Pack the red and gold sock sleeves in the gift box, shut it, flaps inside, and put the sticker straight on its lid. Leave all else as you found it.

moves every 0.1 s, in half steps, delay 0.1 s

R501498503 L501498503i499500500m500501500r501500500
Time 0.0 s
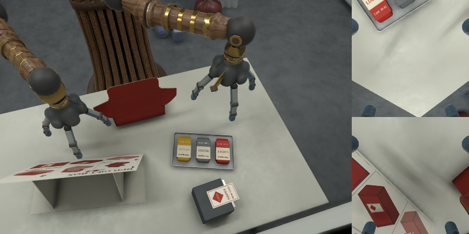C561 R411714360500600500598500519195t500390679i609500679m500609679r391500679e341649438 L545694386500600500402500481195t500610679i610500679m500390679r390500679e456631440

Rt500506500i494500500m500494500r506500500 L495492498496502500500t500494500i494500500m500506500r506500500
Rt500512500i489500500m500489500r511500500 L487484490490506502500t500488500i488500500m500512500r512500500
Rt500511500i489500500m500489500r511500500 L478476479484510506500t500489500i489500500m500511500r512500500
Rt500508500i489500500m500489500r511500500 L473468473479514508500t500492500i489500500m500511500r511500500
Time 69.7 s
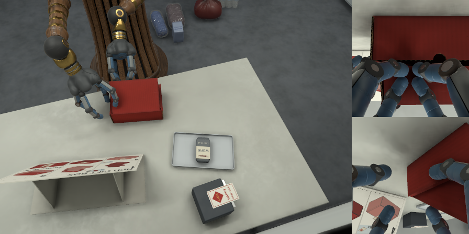C561 R427726390541585466591459509087t500447678i552500679m499554679r447500679e375664515 L446722418509552415567560544016t500518679i517500678m502483678r483500678e498666562

R499504506 L499500497510500502500
Lm498496502r497499501
Rm506496499
Rm507496499 Lm498495502
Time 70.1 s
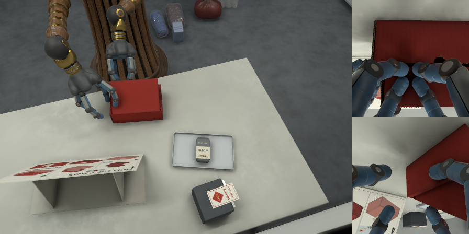C561 R427726390542584466591458509086t500447678i552500679m498553679r447500679e374664516 L446723418508559419566558548015t500518679i518500678m501483678r482500678e496666561

hold
Rm508496499 L501498498501500498500
R498504505m508495499 L500502500504500500500m498495502
R499506508 L500506504508500501500m498495502r497499501
R498508510m509495499 L499512506508500501500r497499502
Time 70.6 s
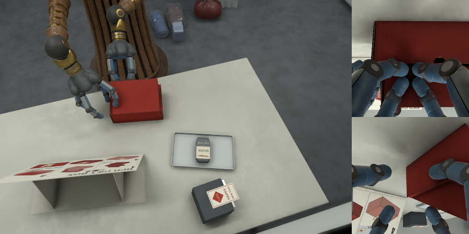C561 R427726390542584466591458509086t500447678i552500679m498553679r447500679e374664516 L446723418508560420566557549015t500517678i518500678m500483679r482500678e496666561

R498510510 L499516508506500501500i502501501
R498512510m510494499 L497518512506500501500t500505503
R498512510m511494499 L498520510t500508505i505504503m499496502r498500501
Lt500511506i507506504
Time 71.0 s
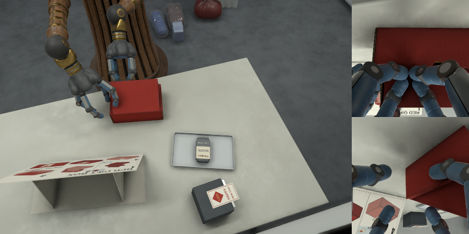C561 R427727391542584466590458509087t500447678i552500679m497554679r447500679e374664517 L446725420508563423566555551010t500511675i514496676m500481679r481499679e497666561

R499510506m513493499 Lt500514508i509506505
Rm514493498 L497514501t500517508i510507505
Lt500519509i511508506r499500500
Rm515492498 Lt500521509i512509506m498497501
Lt500522510i514510507
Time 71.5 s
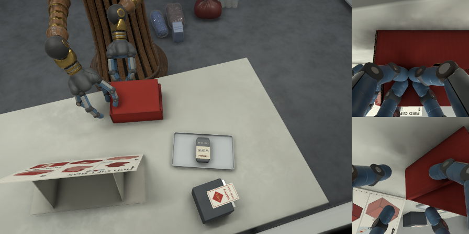C561 R427727391543584465590457508087t500447678i552500679m497554679r447500679e374664517 L446725420508563423566555551009t500510674i513495676m500481679r481500679e497666561

Rm516492498 L499514502t500527510i518511507m498493501r496500501
L500514511t500535510i526511507m498486501r489499501
Rm516491498 L499510522t500541509i535510506m498478501r482499500
Rm514491498 L499490532t500519501i523503502m499480501r482499500
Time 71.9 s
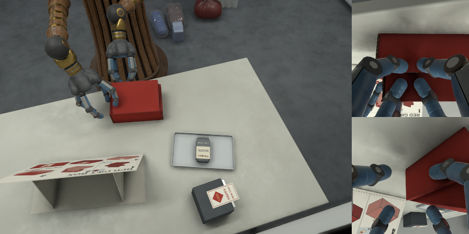C561 R427727391543584466590458508086t500447678i552500679m501553679r447500679e374664517 L446727422508564424566554552041t500537683i529505681m500477678r476501679e498666561

L498470549t500493496i501495498m499483502r486499500
R499506508500500504500 L506452560t500485496i491493497m499489501r495499500
R499506508m503496499 L521442566500502500500t500488497m500502500r503500500
R499508508499502502500m501497499 L550448564500506500500m501508500r506500501e600464522
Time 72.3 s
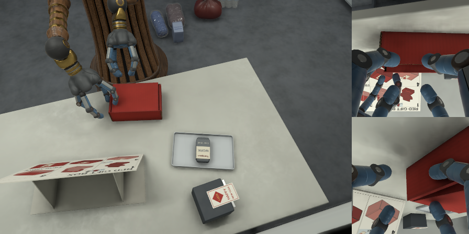C561 R427728392542584466591458508082t500447678i552500679m510549678r447500679e373665518 L447719434507564423566555551059t500536680i536501680m499458679r461499679e510663562

R498510505m500498499 L578462556500508500500i498499499m501509500r505501500
R498512504m498498500 L593474548500508500500
R500514504m498499500 L600484540500508500500i499500500
R500512504m497499501 L604490533497510501500e600434540
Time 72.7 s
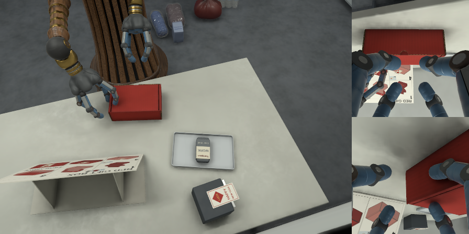C561 R427730393542584466590458507082t500447678i552500679m509549678r447500679e373665518 L461713445504563423569555548047t500533679i533500679m500466679r467500679e535652568

R498514504m496500501 L606494527497510501500e590430544
R497516503m499501501 L607500526500510500500e581428540
R497520501m498501502 L607504519498510499500e573428537
R500520500m497501502 L607508515497510501500e564432533
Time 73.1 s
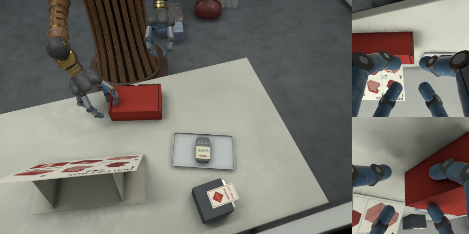C561 R427730394543584466590457508083t500447678i552500679m505550677r447500679e373665519 L484712451498563422572555542046t500533679i533500679m500467679r467500679e555637578

R500520500m497500503 L606512512499510502500e554436531
Rm496500503 L608516508500512500500
L607518506498512499500
R498514499m499498502 L608520504498510499500
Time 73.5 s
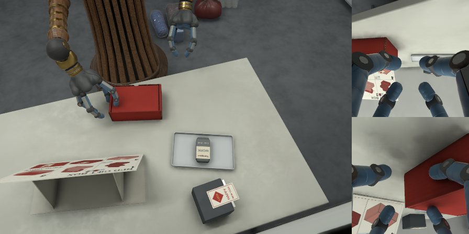C561 R427731394544583466589456508087t500447678i552500679m500554679r447500679e372665519 L511715454490561422575556535046t500533679i533500679m500467679r467500679e567623585

R498510499m500496501 L607520506498508499500
R500508500 L604518507497510501500
R500506500 L606518508498510499500
R500506500501502507500m501495500 L606518508500508500500
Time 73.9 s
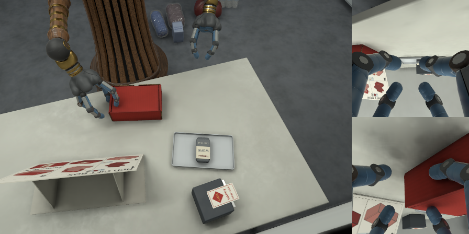C561 R427731394543583466590457508087t500447678i552500679m499554679r447500679e372665519 L535720455485560421577557528046t500533679i533500679m500467679r467500679e571616590

L600516507500508500500
Rm501495500 L585514505498506499500
L568512504498504499500
Rm501495500 L546508505
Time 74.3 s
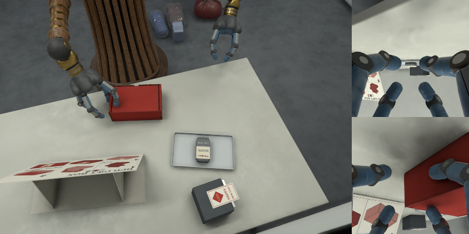C561 R427731394543584466590457508086t500447678i552500679m500553679r447500679e373665519 L556724456480559422578557523046t500533679i533500679m500467679r467500679e573613590

L527504503
L511500500
hold
Rm501494500
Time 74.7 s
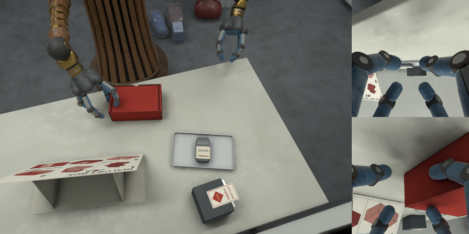C561 R427731394543584466590457508086t500447678i552500679m500553679r447500679e373665519 L562724457480559422579557523046t500533679i533500679m500467679r467500679e573614590

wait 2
Rm501494499
L496500500
hold
Rm502493499 L496498498
R496508500
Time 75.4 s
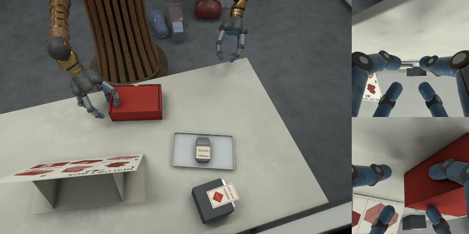C561 R427731394543584466590457508086t500447678i552500679m500553679r447500679e373665519 L561725457480559422579557523046t500533679i533500679m500467679r467500679e572614590

hold
hold
R495502502
R495494502
R497474501m502492499
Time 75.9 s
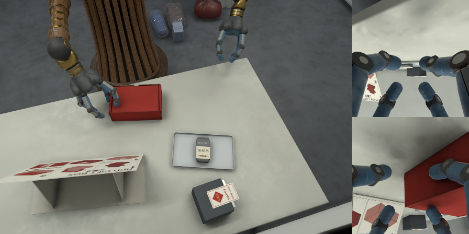C561 R427731394542584466590458508086t500447678i552500679m500553679r447500679e373665519 L561725457480559422579557523046t500533679i533500679m500467679r467500679e573614590

R499450502499498502500
R500438515501490498500m499502500
R501440533502476495500m499505501
R501454547503468493500m499505501
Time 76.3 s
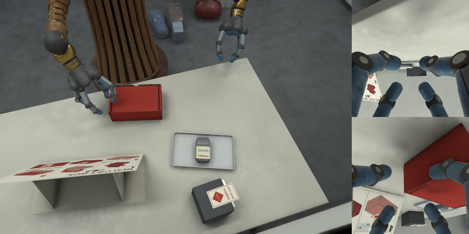C561 R427722395543584467590458510080t500447678i552500679m501547678r447500679e372665520 L561725456480559422579557523046t500533679i533500679m500467679r467500679e573614590

R503470556506466492500
R505488563506464492500m499502500
R506502566504464491500 L497498501
R506510562504470491500m500501500
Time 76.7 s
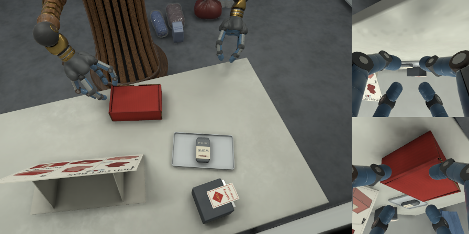C561 R428715407553583481583454531084t500447678i552500679m500551679r447500679e370666522 L561725456480559422579557523046t500533679i533500679m500467679r467500679e573614590

R506512555506474492500
R505512544504482495500
R502510529
R501504518
